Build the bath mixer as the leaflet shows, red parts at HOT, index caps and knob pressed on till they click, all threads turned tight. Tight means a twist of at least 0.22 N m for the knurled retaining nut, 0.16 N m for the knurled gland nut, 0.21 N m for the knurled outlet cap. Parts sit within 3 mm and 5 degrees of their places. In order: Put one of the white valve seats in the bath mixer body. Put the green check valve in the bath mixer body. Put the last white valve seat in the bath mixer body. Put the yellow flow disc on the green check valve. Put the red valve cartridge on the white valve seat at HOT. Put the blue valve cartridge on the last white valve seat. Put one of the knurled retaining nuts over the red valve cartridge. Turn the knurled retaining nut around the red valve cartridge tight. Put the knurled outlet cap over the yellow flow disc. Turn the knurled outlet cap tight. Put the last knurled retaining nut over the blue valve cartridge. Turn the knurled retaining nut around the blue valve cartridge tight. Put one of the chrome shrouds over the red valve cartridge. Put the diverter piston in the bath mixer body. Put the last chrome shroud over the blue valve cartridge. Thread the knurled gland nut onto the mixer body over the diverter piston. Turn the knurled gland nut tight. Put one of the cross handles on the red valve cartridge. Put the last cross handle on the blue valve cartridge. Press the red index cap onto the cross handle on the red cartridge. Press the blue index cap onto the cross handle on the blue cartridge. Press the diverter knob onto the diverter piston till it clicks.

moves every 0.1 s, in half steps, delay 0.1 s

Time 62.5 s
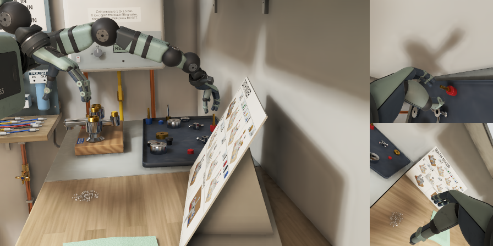C515 R434546480501600500599499486081t513490603i518589604m503590605r489590602e367488436 L524589614500600500437500422035t513485605i520437605m505437605r492466555e438516588

L512558500
L506552500
L500538500t500498500i500502500m500502500
L498520502t500495500i500505500m500505500
L496506502t500495500i500505500m500505500
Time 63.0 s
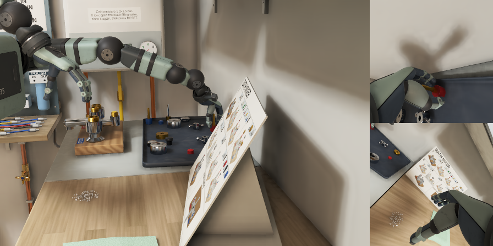C515 R434546481501600500599500486081t513490603i518589604m503590605r489590602e367488436 L527602614499600500437500422034t513484605i520438605m505438605r492466555e441530589

Lt500495500i500505500m500505500
Lt500495500i500505500m500505500
Lt500495500i500505500m500505500
Lt500495500i500505500m500505500
Lt500499500i500501500m500501500
Lt500494498i499502499m500503498
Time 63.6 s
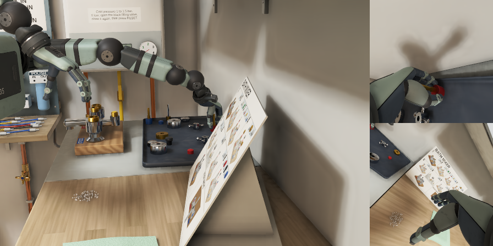C515 R434546480501600500599499486081t513490603i518589604m503590605r489590602e367488436 L527603614500600500437500422021t513478605i520446606m505445606r492466555e441531589

Lt500489497i499504499m500505498r500500498
Lt501487496i499505498m500506497
Lr500500497
Lt501488497i499506499m499507498
Li499506499r500500498
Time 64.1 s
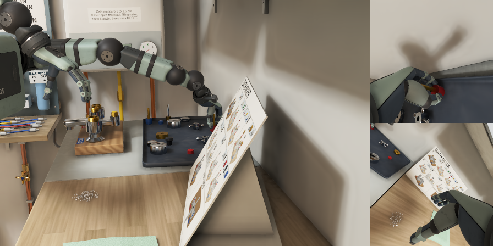C515 R434546480501600500599500486081t513490603i518589604m503590605r489590602e367488436 L527603614500600500437500422019t513477604i520446605m506445605r492466552e441531589

Lr500500498
hold
L494498502r500500498
hold
hold
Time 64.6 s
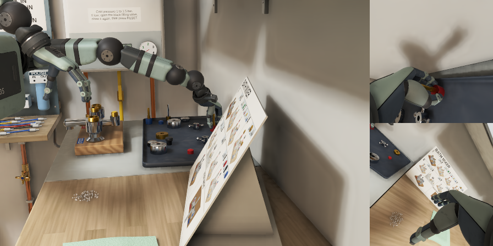C515 R434546480501600500599499486081t513490603i518589604m503590605r489590602e367488436 L526603614500600500437500422019t513477604i520446606m505445606r492466550e441531589

Lr500499498
hold
L492486500500504498500
L486468500500508498500
L472456498500518500500t500488497r500499499
L452458492502534502500
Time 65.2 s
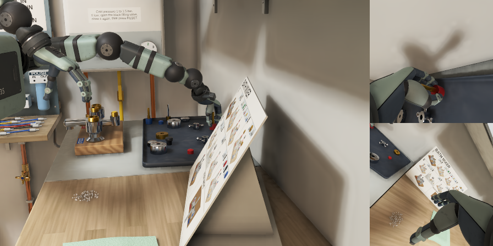C515 R434546480500600500599500486081t513490603i518589604m503590605r489590602e367488436 L525600614501600500435500424019t513477604i520446606m505445606r492465548e440525589

L440460488500542500500
L426464486500552500500
L408466482500564502500
L396466478500574502500
L388466476500582502500
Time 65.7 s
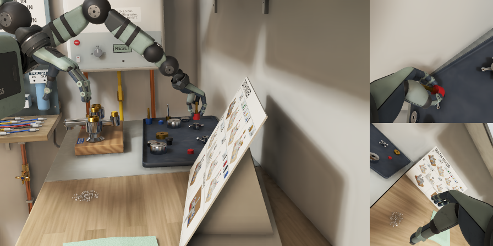C515 R434546480500600500599500486081t513490603i518589604m503590605r489590602e367488436 L508589610500600501408501460019t513477604i520446606m505445606r492464547e430495593

L384466476500586502500
L382466476500586502500
L384466474500586502500
L384466474500588502500
L386466474500588502500
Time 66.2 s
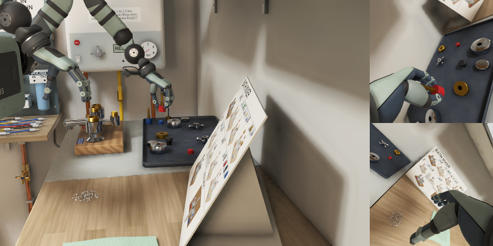C515 R434546481501600500599500486081t513490603i518589604m503590605r489590602e367488436 L478580602501600501407501537019t513477604i520446606m505445606r492464547e413477605

L390468474500584502500
L404472478502572502500
L428480486502554504500
L454488492500536504500
L478494496
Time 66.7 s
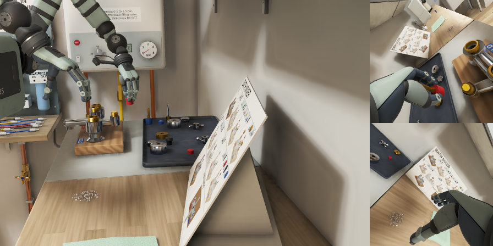C515 R434546481501600500599499486081t513490603i518589604m503590605r489590602e367488436 L452571595502600500452501588019t513477604i520446606m505445606r492464547e401470612

L492500502500504502500
hold
hold
L498498500
hold
B498498508
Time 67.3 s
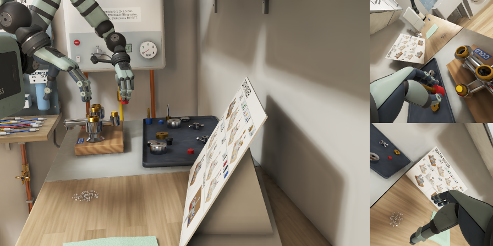C515 R434546481501600500599500486081t513490603i518589604m503590605r489590602e367488436 L449571595501600500459501591019t513477604i520446606m505445606r492464547e400470612

B494495523
B490491540
B486488553
B484486561
B484486562
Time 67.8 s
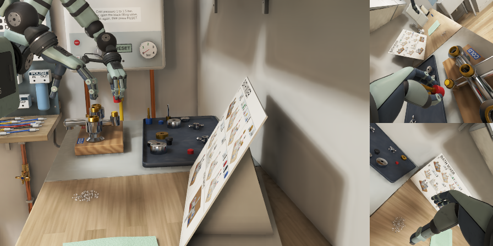C515 R437546488500600500600500496081t513490603i518589604m503590605r489590602e374488436 L439571603500600500449500586019t513477604i520446606m505445606r492464547e388469615

B486487555
B489490544
B494494527
B498498510
hold
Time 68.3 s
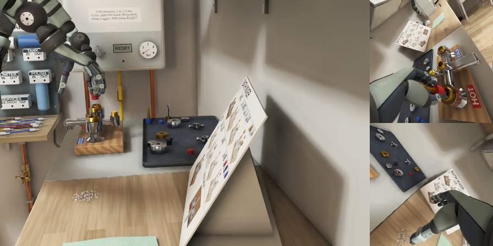C515 R438546501501600500599499515081t513490603i518589604m503590605r489590602e387488439 L420571615501600500434500575019t513477604i520446606m505445606r492464547e368470617

hold
hold
hold
hold
hold
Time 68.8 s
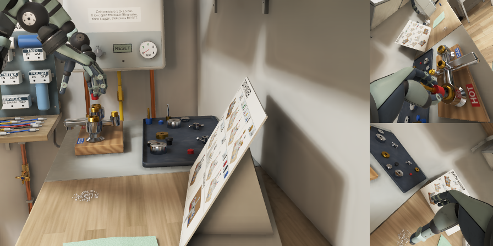C515 R438546501500600500599499515081t513490603i518589604m503590605r489590602e387488439 L420571615500600500434500575019t513477604i520446606m505445606r492464547e368470617

hold
hold
hold
L500510498
L502518498
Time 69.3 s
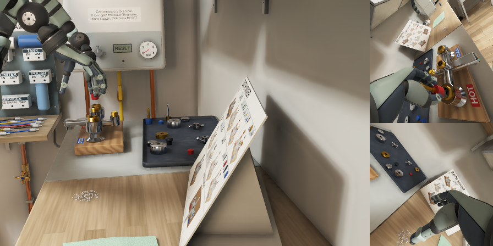C515 R438546501500600500599500515081t513490603i518589604m503590605r489590602e387488439 L420571615500600500434500575019t513477604i520446606m505445606r492464547e368470617

L502514500
hold
hold
hold
hold
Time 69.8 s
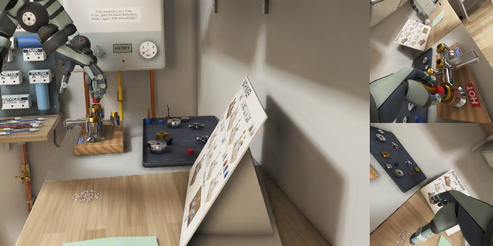C515 R438546501500600500599500515081t513490603i518589604m503590605r489590602e387488439 L421574615500600500434500575019t513477604i520446606m505445606r492464547e370471618

hold
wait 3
L500500500
hold
hold
hold
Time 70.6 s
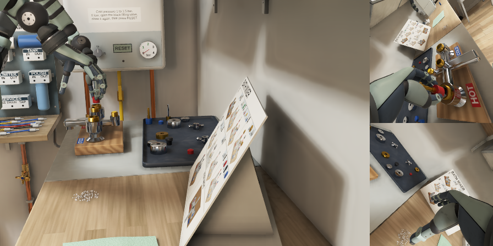C515 R438546501500600500599499515081t513490603i518589604m503590605r489590602e387488439 L421574615500600500434500575019t513477604i520446606m505445606r492464547e370471618

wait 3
L498498498498500500500t500489497i499507498m500507497r500499500
L498500496496500500500
L498504496496500498500
L498506498
L498506498498500500500
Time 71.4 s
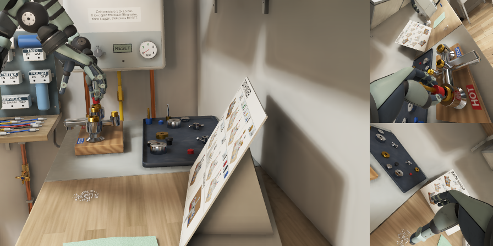C515 R438546501500600500599499515081t513490603i518589604m503590605r489590602e387488439 L421575614501600498434502575019t512478604i519447605m505446605r492464547e371472619

L498508498
L498508500
L498508500
L498508500
L496508500
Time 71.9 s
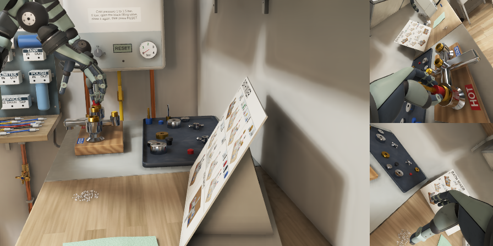C515 R438546501500600500599499515081t513490603i518589604m503590605r489590602e387488439 L421577614501600497434503575019t512478604i519447605m505446605r492464547e372473621

L496506500
L498502500
hold
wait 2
Lt500494499i500503499m500503499
Lt499500500i500501500m500501500
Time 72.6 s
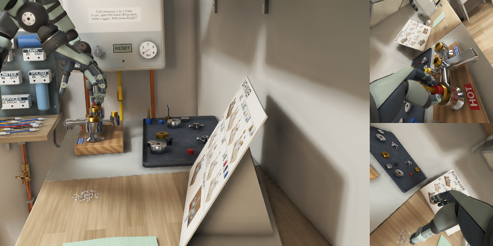C515 R438546501500600500599499515081t513490603i518589604m503590605r489590602e387488439 L421578614501600497434503575019t512478604i519447605m505446605r492464547e373474621

Lt500501500i500499500m500499500
hold
Lt501500500i500498500m500499500
Lt500501500m500498500
Lt500504500i500496500m500495500
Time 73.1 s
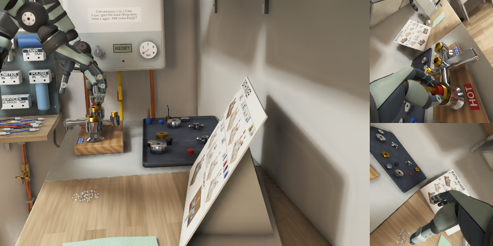C515 R438546501500600500599499515081t513490603i518589604m503590605r489590602e387488439 L421578614501600497434503575023t512480605i520445606m505444606r492464547e373474621

hold
Lt500501500i500496500r500501504
L498498500
Lr500501504
Lr500501504
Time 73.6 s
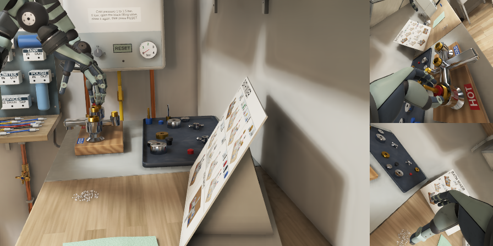C515 R438546501500600500599499515081t513490603i518589604m503590605r489590602e387488439 L421578614501600497434503575030t512482605i520440606m505439606r492465550e373474621

L498498500r500501504
Lr500501504
hold
hold
L500480502
L508464506500502500500t500501500i500499500
